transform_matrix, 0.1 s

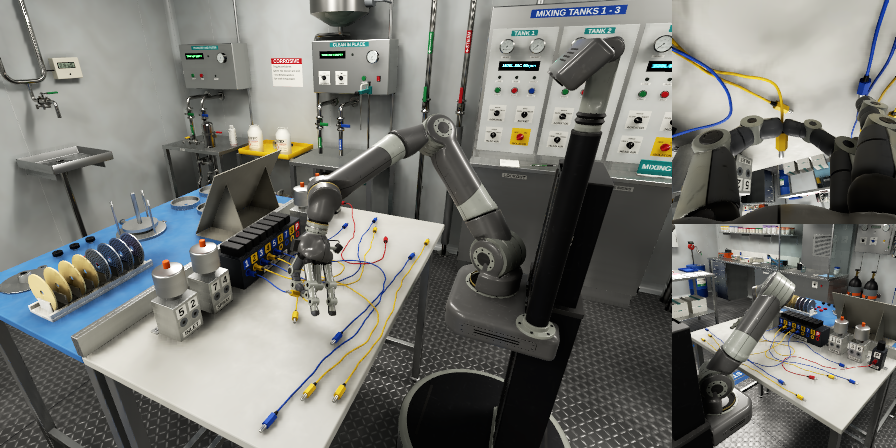R 513 342 63, 6 39 -92, -88 45 13, 0, tips 0 -14 158, 30 101 174, 0 8 160, -30 110 169. Base. Camera 48 1048 668, 41 -81 -42, -90 -45 -2
matrix: -0.464 -0.884 0.065 0.513 -0.802 0.449 0.394 0.342 -0.377 0.131 -0.917 0.063; gripper: 0.000; thumb: 0.000 -0.014 0.158; index: 0.030 0.101 0.174; middle: 0.000 0.008 0.160; ring: -0.030 0.110 0.169
base: 0.000 0.000 0.000

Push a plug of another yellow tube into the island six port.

matrix: -0.571 -0.815 0.100 0.524 -0.731 0.560 0.391 0.316 -0.374 0.150 -0.915 0.064; thumb: 0.000 -0.009 0.156; index: 0.030 0.100 0.174; middle: 0.000 0.001 0.156; ring: -0.030 0.109 0.170
